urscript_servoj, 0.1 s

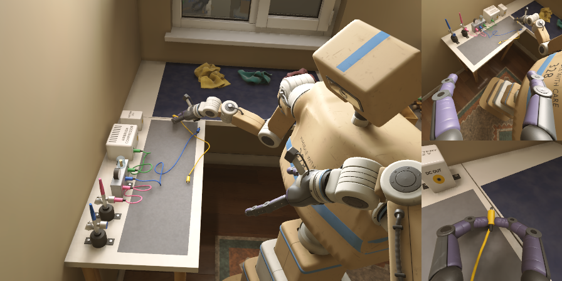R joints -6 21 48 93 -16 -46 118, 336 -728 26, 53 -62 -58, -75 -66 1, 7, tips 0 -13 129, 0 11 130. L joints 109 41 -41 141 -78 26 -114, 269 87 388, 24 -66 -71, -85 -50 18, 126, tips 0 75 146, 0 -74 147. Torso joints 483. Base. Camera 566 548 945, -24 -74 -63, -96 26 6
servoj([-0.1060, 0.3677, 0.8336, 1.6186, -0.2708, -0.8086, 2.0537]) # right
rq_move(240) # right
set_thumb([0.000, -0.013, 0.129]) # right
set_index([0.000, 0.011, 0.130]) # right
servoj([1.9031, 0.7138, -0.7211, 2.4668, -1.3646, 0.4540, -1.9981]) # left
rq_move(0) # left
set_thumb([0.000, 0.075, 0.146]) # left
set_index([0.000, -0.074, 0.147]) # left
set_torso([0.483])
set_base([0.000, 0.000, 0.0000])

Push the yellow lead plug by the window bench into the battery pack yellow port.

servoj([-0.0256, 0.4714, 0.8682, 1.4563, -0.5805, -0.6724, 2.0805]) # right
rq_move(255) # right
set_thumb([0.000, 0.004, 0.117]) # right
set_index([0.000, -0.017, 0.105]) # right
servoj([1.9019, 0.7140, -0.7214, 2.4680, -1.3641, 0.4530, -1.9978]) # left
